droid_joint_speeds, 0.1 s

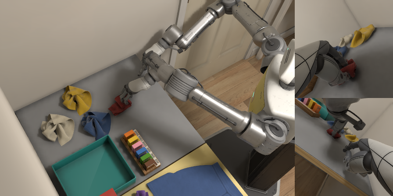R joints 60 67 -77 113 57 -17 23, 661 -157 15, 21 28 -94, 56 75 34, 0, tips 27 86 101, 32 119 131, 5 44 71, -10 41 63. L joints 108 13 -120 71 -111 85 -50, 714 54 25, 30 30 -90, -62 -65 -43, 8, tips 16 -37 134, 25 -61 136, 6 -63 136, -11 -57 132. Torso joints 577. Base. Camera 452 919 1504, 9 -52 -85, -96 -26 6

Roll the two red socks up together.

[0.00, 0.00, 0.00, 0.00, 0.00, 0.00, 0.00, 1.00, 0.000, 0.000, 0.000, 0.000, 0.000, 0.000, 0.000, 0.000, 0.000, 0.000, 0.000, 0.000, 0.00, 0.23, 0.18, -0.04, 0.23, -0.18, -0.39, 1.00, 0.000, 0.000, 0.000, 0.000, 0.000, 0.000, 0.000, 0.000, 0.000, 0.000, 0.000, 0.000, 0.000, 0.000, 0.000, 0.00]
